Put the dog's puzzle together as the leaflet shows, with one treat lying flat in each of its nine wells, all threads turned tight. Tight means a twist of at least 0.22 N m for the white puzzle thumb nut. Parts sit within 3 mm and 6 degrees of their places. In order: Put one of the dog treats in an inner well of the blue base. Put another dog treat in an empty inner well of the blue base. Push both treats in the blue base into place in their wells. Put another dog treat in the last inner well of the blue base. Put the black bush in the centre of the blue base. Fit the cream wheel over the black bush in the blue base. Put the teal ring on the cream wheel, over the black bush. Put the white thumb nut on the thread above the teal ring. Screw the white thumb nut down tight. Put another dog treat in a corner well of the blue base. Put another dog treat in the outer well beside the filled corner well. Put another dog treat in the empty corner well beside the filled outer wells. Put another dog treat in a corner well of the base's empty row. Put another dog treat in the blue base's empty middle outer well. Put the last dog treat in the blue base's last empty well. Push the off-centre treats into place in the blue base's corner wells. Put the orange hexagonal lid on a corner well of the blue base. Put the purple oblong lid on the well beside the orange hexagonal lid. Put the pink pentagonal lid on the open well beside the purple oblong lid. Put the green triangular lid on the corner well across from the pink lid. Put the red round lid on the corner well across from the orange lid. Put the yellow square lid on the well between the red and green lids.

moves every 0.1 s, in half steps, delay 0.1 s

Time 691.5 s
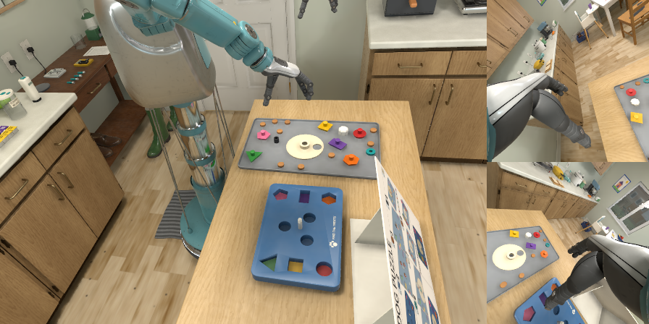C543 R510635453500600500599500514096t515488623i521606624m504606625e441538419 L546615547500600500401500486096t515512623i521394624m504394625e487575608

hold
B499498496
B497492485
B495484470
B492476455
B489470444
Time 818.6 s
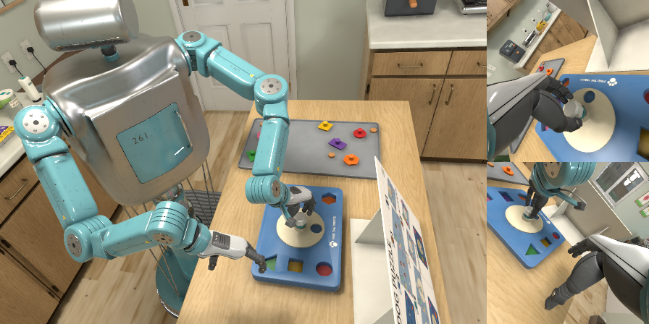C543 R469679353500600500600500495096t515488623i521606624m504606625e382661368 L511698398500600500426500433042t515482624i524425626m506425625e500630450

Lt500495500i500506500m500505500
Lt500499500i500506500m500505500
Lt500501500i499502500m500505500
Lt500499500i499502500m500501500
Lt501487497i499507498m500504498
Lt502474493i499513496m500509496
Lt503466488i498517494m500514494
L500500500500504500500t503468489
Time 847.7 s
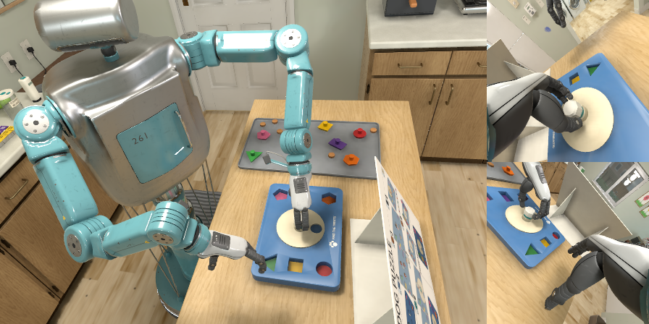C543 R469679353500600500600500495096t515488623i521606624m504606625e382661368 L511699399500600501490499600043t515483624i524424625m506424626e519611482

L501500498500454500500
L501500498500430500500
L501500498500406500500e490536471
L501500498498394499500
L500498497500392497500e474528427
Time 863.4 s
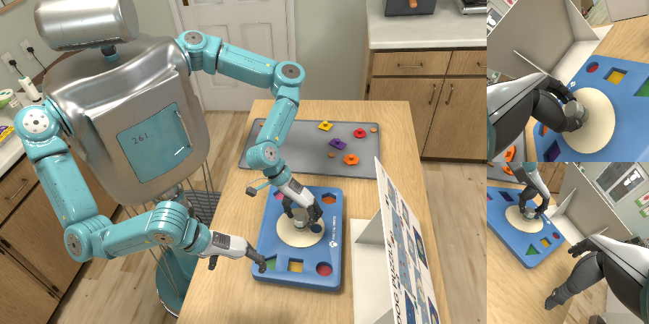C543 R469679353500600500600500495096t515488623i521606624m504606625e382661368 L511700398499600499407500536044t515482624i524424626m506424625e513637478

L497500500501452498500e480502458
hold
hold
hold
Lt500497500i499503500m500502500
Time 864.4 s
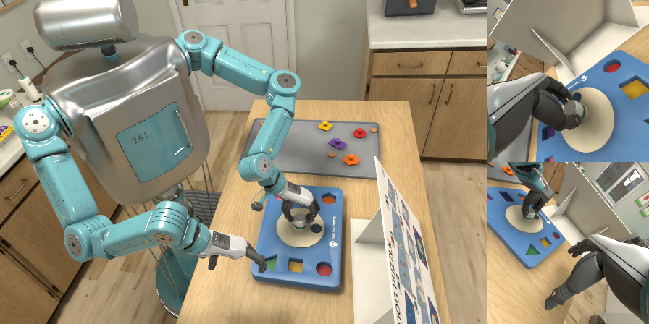C543 R469679353500600500600500495096t515488623i521606624m504606625e382661368 L511700398500600500400500506033t515478625i524430626m506429626e509638468

Lt501489497i499505498m500505498
Lt502475494i499510497m500509496
L500500500500504500500t503467489i498516495m499514494
L501498498500540500500
L501500498500582500500t503469489i498517495m499515494
L503500500500604500500e539468578
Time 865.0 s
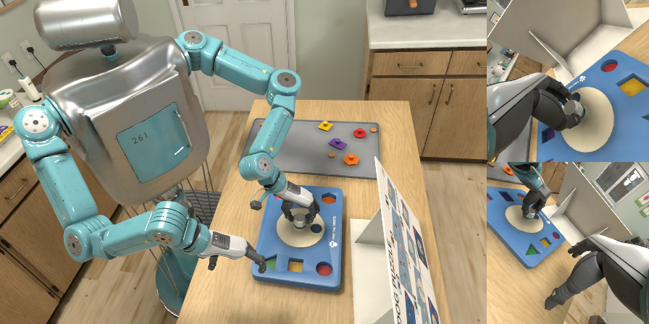C543 R469679353500600500600500495096t515488623i521606624m504606625e382661368 L511700398500600500401500517029t515475624i524432625m505431625e510637470

L502500501500610500500
L502500501500610500500
L500500500499608502500e519458549
L500500500499592502500
L500500500499572502500e509456505
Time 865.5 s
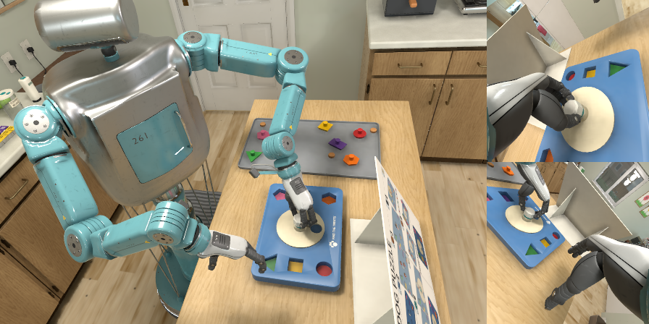C543 R469679353500600500600500495096t515488623i521606624m504606625e382661368 L511700398500600501458499591029t516475624i524432625m505431625e518629488

L499500502500560500500
L502500501500556500500
L502500501500556500500
L502500501500556500500e495524493
L500500500500556500500e491546498
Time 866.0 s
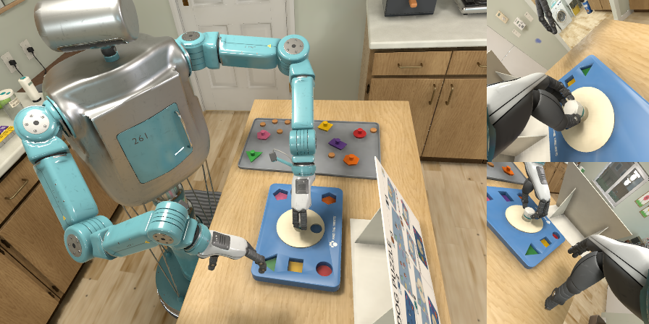C543 R469679353500600500600500495096t515488623i521606624m504606625e382662368 L511700398500600500515500599029t516475624i524432625m505431625e519621487

L500500500500560500500e486556489
L502500501500576500500
L502500501500588500500t501469489m501514495
L499498502499562502500
hold
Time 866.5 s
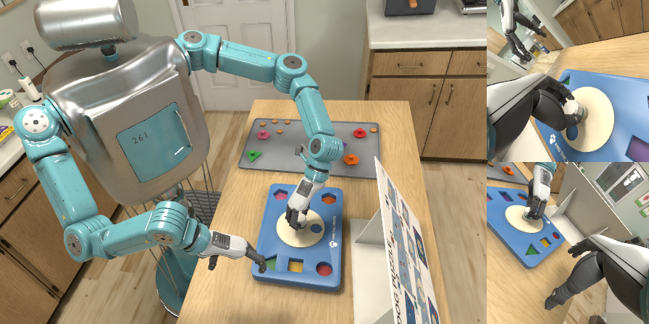C543 R469679353500600500600500495096t515488623i521606624m504606625e382661368 L511700398500600500571500571029t516475624i524431625m505431625e515633479

hold
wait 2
Lt502484496i498508498m500508497
Lt501500500i500499500m500501500
Lt500501500m500499500
Lt500501500i500498500m500499500
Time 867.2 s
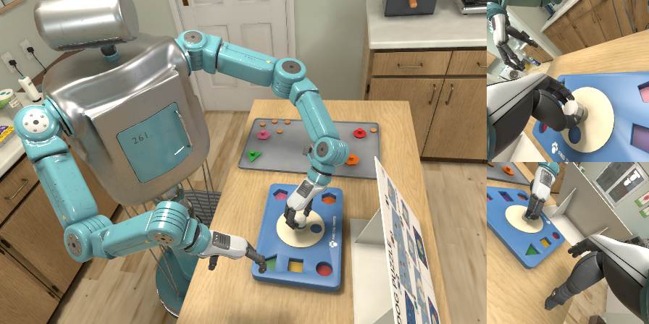C543 R469679353500600500600500495096t515488623i521606624m504606625e382661368 L511700398499600500578500563032t514477624i524431625m506430626e514633477

Lt500501500i500498500m500498500
L500500500t500502500i500497500m500497500
Lt501506500i500495500m500494500
Lt501505500
Lt501503500m500498500
Li499499500
L500500500500480500500
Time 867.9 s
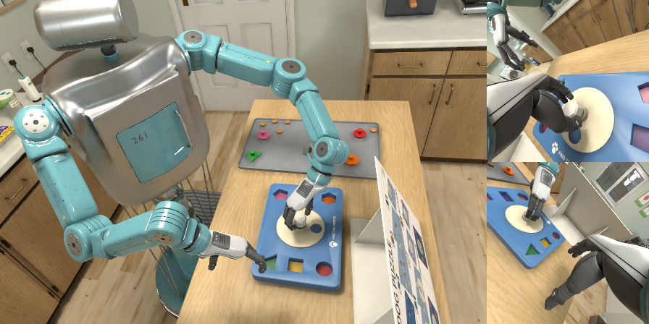C543 R469679353500600500600500495096t515488623i521606624m504606625e382661368 L511700398500600500578500563044t514483624i524424625m506423626e514633476

L503502500501440498500
L502502501501418498500
L499498502498422499500
L498498499497432500500e514466530
L498500499499436502500e508482522
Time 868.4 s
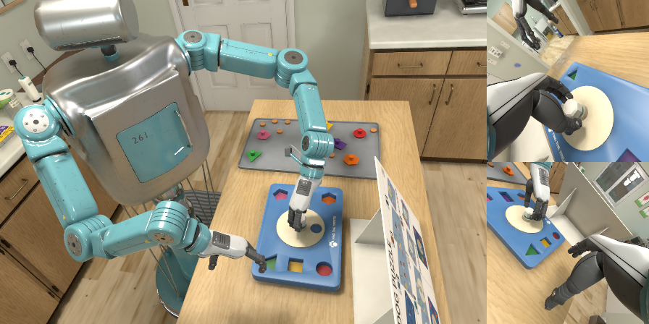C543 R469679353500600500600500495096t515488623i521606624m504606625e382661368 L512700399501600501539499592044t514483624i524424625m506424626e517630487

L497500500499434502500e500514523
L497500500499434502500e491546521
L500500500500430500500e486556514
L504500498501416498500
L503498497500402497500
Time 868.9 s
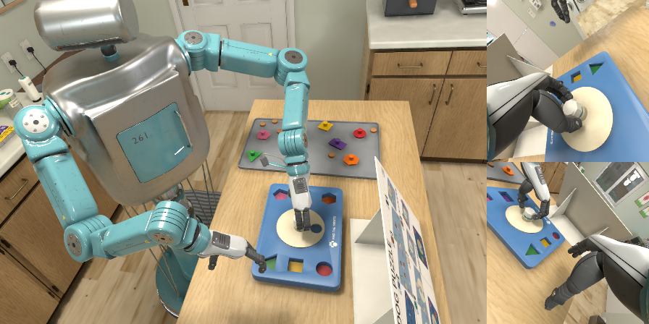C543 R469679353500600500600500495096t515488623i521606624m504606625e382661368 L511700399499600501480499598044t514483624i524424625m506424626e517635492

L503498497498396499500
L501500498498394499500
L501500498501396498500
L500500500501406498500e464526424
L497500500501442498500
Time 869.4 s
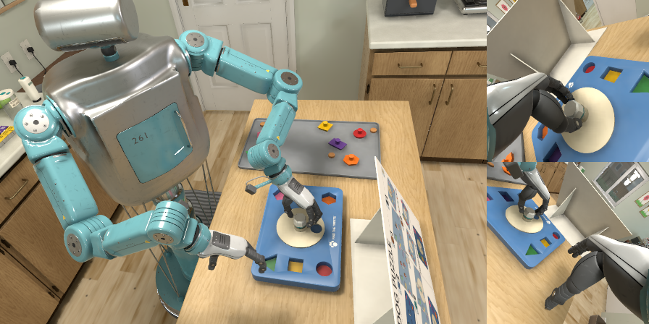C543 R469679353500600500600500495096t515488623i521606624m504606625e382661368 L511700398499600499410500543044t514483624i524424625m506424626e510646480

hold
L502502501503496500500
hold
Li500501500m500501500
Lt501495500i500505500m500506500
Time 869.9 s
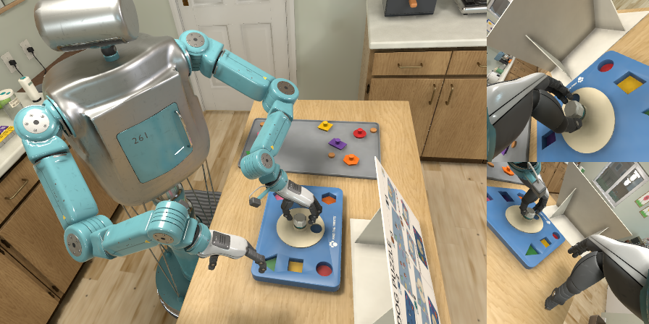C543 R469679353500600500600500495096t515488623i521606624m504606625e382661368 L511700398500600500402500518044t514483624i524424625m506424626e507647474

hold
Li500505500m500506500
Lt500496500i500505500m500506500
Lt500501500i500505500m500506500
Lt500499500i500501500m500501499
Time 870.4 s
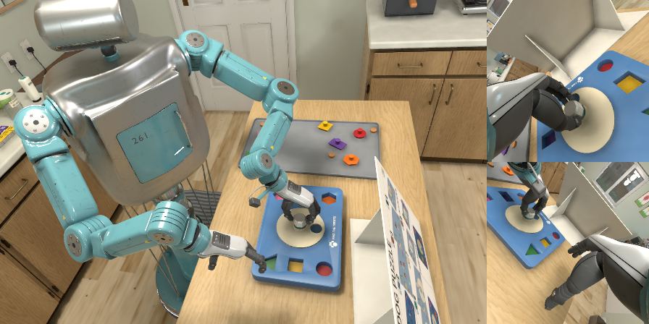C543 R469679353500600500600500495096t515488623i521606624m504606625e382661368 L511700398500600500402500518034t515479624i524430626m506431626e507647473

Lt501487497i499506498m500506497
L497500500t502474493i499511497m499511495
Lt503467489i498515495m499515494
Lt503469490
L500498500500524500500t504469490i498517495m500516494
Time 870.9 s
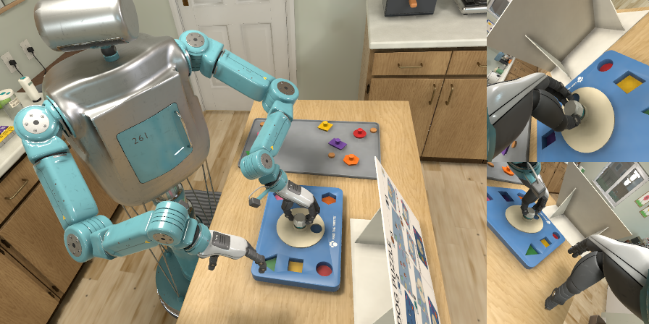C543 R469679353500600500600500495096t515488623i521606624m504606625e382661368 L511700398500600500402500518029t515476624i524432625m506432625e507648473

L500500500500558500500
L500500500500580500500
L500500500500588500500e532468562
L498500499499588502500
L497500500499588502500
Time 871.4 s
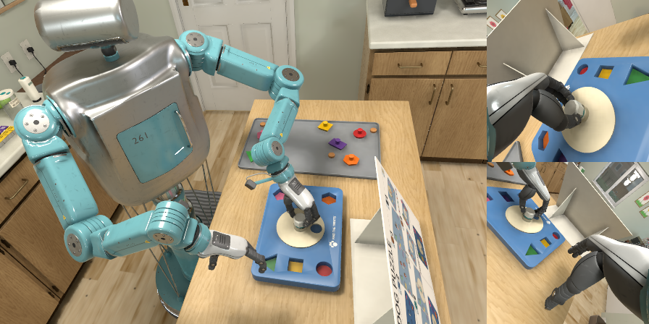C543 R469679353500600500600500495096t515488623i521606624m504606625e382661368 L511700398501600501429500570029t517477624i524432625m507433625e512643485

L497500500499584502500
L497500500500578500500t500469489m499515494
L496500502500574500500
L496500502500572503500
L497500500500554503500t495470489e506478489
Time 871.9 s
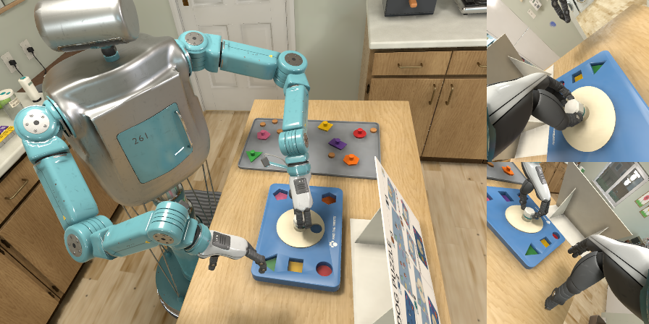C543 R469679353500600500600500495096t515488623i521606624m504606625e382661368 L512700398501600500493500600028t522475624i524431626m505434625e516635493

L494500501500528500500
Lt490471489i498519494
hold
L494498501502502501500t488471489
Lt493479494i499513497m501509497
Lt497494499i500504499m500503499
Lt500501500i500499500m500499500
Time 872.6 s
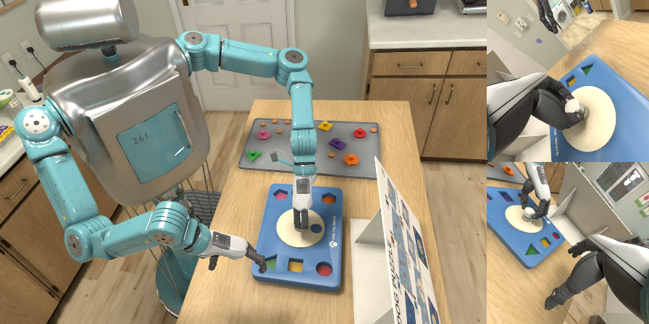C543 R469679353500600500600500495096t515488623i521606624m504606625e382662368 L512700398500600500510500600027t524475624i524431626m504435625e517633491

L494500501t500501500i500499500m500499500
Lt500502500i500498500m500498500
Lt500502500i500498500m500498500
Lt498506500i500494500m501492500
Lt495505500i500496499m501491499
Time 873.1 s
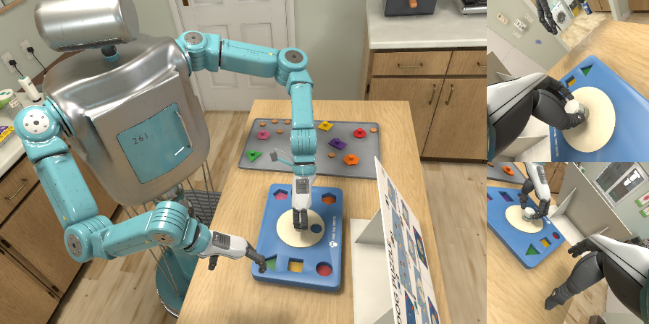C543 R469679353500600500600500495096t515488623i521606624m504606625e382662368 L511700398500600500511500599033t524478624i524428626m504431626e517633491

Lt493503500m502493499
Lt494501500m502498500
L500496500t496500500
L500476500
L500456500t498500500
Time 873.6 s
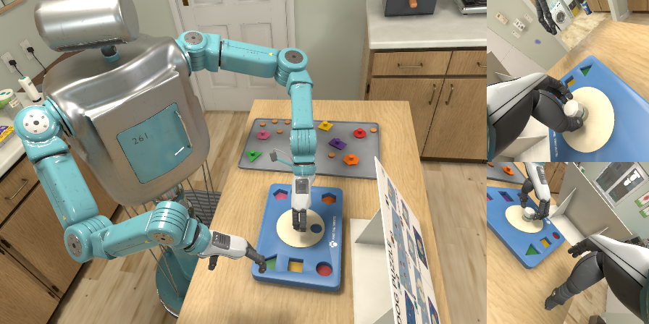C543 R469679353500600500600500495096t515488623i521606624m504606625e382662368 L511700398500600500511500599043t517482624i524424625m506424625e517633491

L500446500
L500452500
L500472500
hold
hold
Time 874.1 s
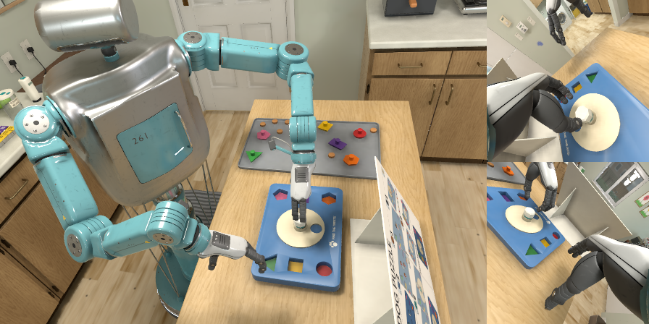C543 R469679353500600500600500495096t515488623i521606624m504606625e382662368 L511689398500600500511500599043t515482624i524424625m506424625e518628493

L500500500
Le497508503
Le493528505
Le488546506
Le485552506
Le482552503
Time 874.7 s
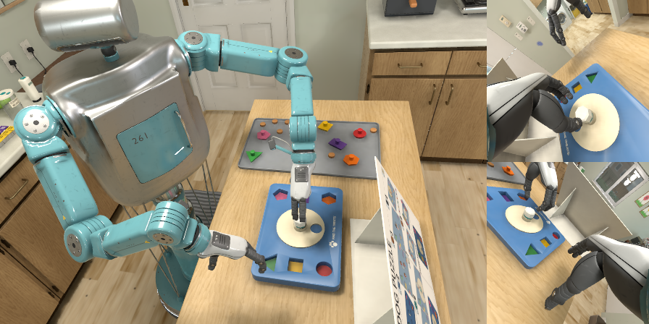C543 R469679353500600500600500495096t515488623i521606624m504606625e382661368 L511689398500600500511500599043t515482624i524424625m507424625e517634493

L500500500e480552499
Le477552497
Le474552494
Le471552492
Le466554488
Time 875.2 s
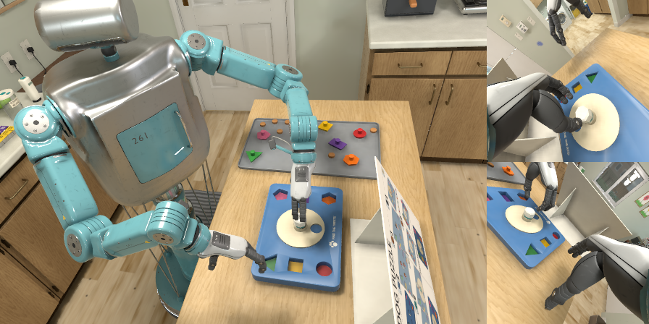C543 R469679353500600500600500495096t515488623i521606624m504606625e382661368 L511689398500600500511500599043t515482624i524424625m507424625e511647493

Le464554484
Le461550481
Le458548476
Le465536479
hold
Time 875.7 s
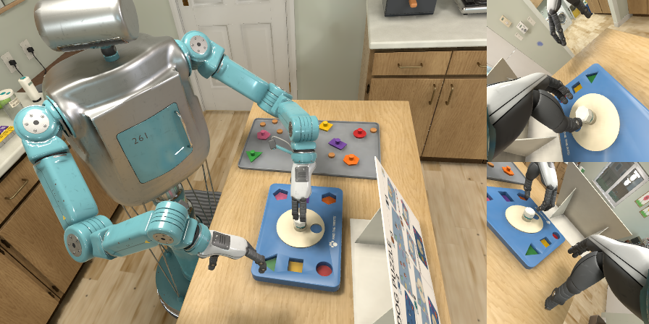C543 R469679353500600500600500495096t515488623i521606624m504606625e382661368 L511689398500600500511500599043t515482624i524424625m507424625e502661489

hold
hold
L505482509500498500500t500499500m500502500
L511470524500496500500t500495500i500504500m500505500
L524476550500492500500m500505500
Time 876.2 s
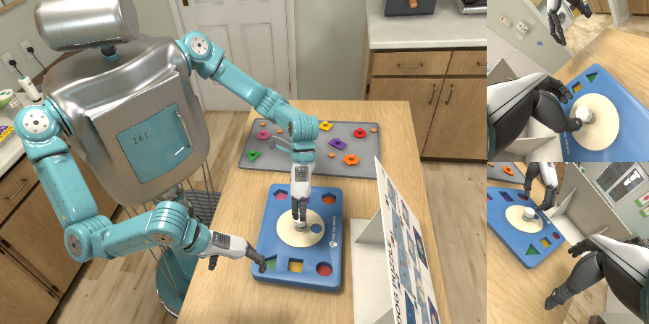C543 R469679353500600500600500495096t515488623i521606624m504606625e382661368 L511688399500600500511500599043t515482624i524424625m506424625e500663488

L536492573500488500500i500504501
L545502591500484500500t500501500i500499501m500501500
L549510599500482500500t500493499i499502500m500504499
L549516602500482500500t500499500i500502500m500501500
L549520602502482501500t500495499i500505499m500503499e487488592
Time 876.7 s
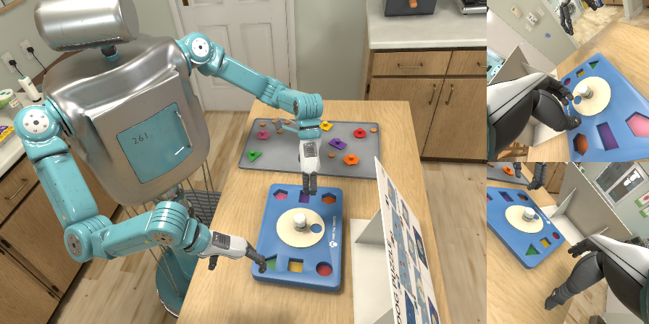C543 R469679353500600500600500495096t515488623i521606624m504606625e382661368 L521685419500600500499500600034t515478624i524427626m506430625e502661507

L549522599502482501500t501488497i500508498m500505498e481486587
L549524599500482500500t500502500i500500501m500499500e479482583
L549526599500482500500t500504501i500498501m500497501e477480579
L549528599503482500500i500496501e473482571
L549530599503482500500
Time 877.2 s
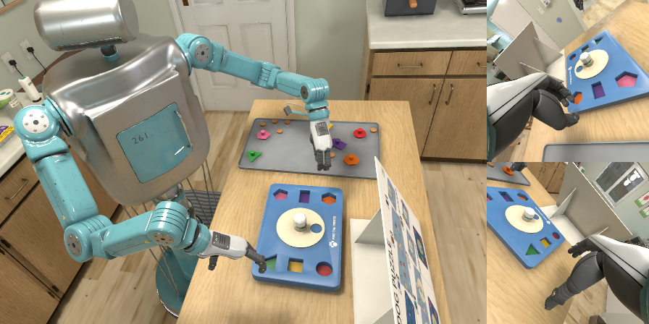C543 R469679353500600500600500495096t515488623i521606624m504606625e382661368 L534691446500600499482501598027t515473623i524431626m506432625e496657530

L547534598500482500500
L545538593500482500500
L543540589501484498500
L536544570503488500500
L524544550502492501500
